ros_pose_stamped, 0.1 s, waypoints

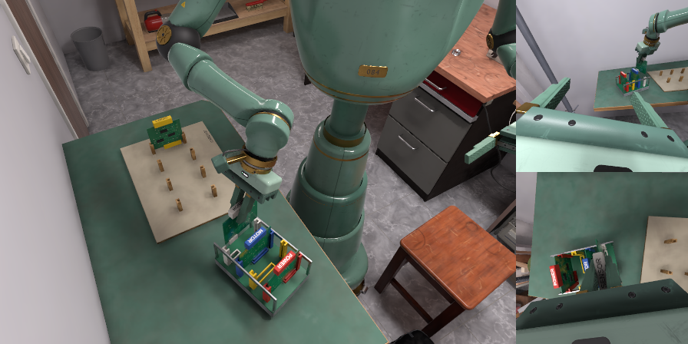R 418 -254 194, 35 -26 -90, -60 -80 0, 13. L 341 229 322, 61 -78 -15, -76 -53 -37, 110. Base. Camera 820 -164 810, -64 -8 -76, -12 99 0
right_pose: {position: {x: 0.4176, y: -0.2545, z: 0.1945}, orientation: {x: 0.924, y: -0.309, z: 0.212, w: 0.070}}
right_gripper: {position: 0.0132}
left_pose: {position: {x: 0.3413, y: 0.2288, z: 0.3222}, orientation: {x: 0.608, y: -0.455, z: 0.629, w: 0.168}}
left_gripper: {position: 0.1100}
base: {forward: 0.0000, left: 0.0000, turn_left: 0.000}

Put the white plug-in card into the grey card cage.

right_pose: {position: {x: 0.4169, y: -0.2545, z: 0.1707}, orientation: {x: 0.924, y: -0.309, z: 0.213, w: 0.068}}
right_gripper: {position: 0.0002}
left_pose: {position: {x: 0.3411, y: 0.2294, z: 0.3230}, orientation: {x: 0.607, y: -0.454, z: 0.630, w: 0.168}}
